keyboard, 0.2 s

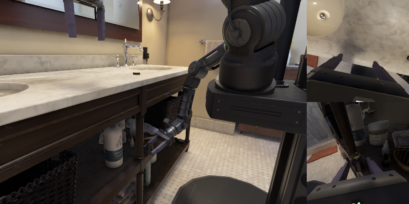R -9 511 850, -73 38 -57, -61 0 79, 62. L -220 -54 620, 0 100 0, 47 0 88, 110. Camera 531, 1 27 96, 100 -2 0

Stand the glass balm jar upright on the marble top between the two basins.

R> x40
